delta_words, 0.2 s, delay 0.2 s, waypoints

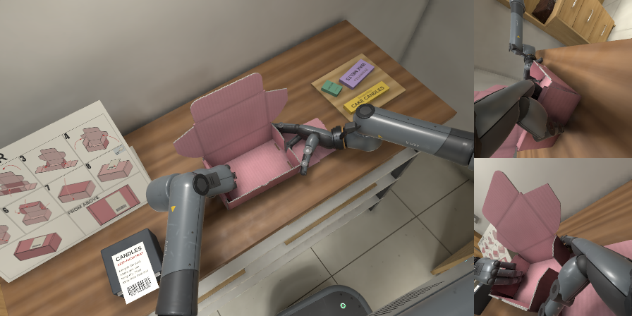R 66 820 452, -79 26 -56, -54 14 83, 96, tips 13 -29 113, 33 138 101, 6 145 109, -12 37 102. L -103 832 371, -8 91 40, -95 5 -30, 15, tips 18 -24 124, 24 -58 123, 6 -53 123, -14 -45 63. Base. Camera 858, -7 88 48, 100 7 0

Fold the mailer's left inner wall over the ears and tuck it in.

R left 2 down 4 near 4 ccw 1t500500500i499496503m500501500r500507506 L right 2 away 2 tipaway 1 tipright 1 open 2t500502500i500499500m500499500r500500500 B500500500
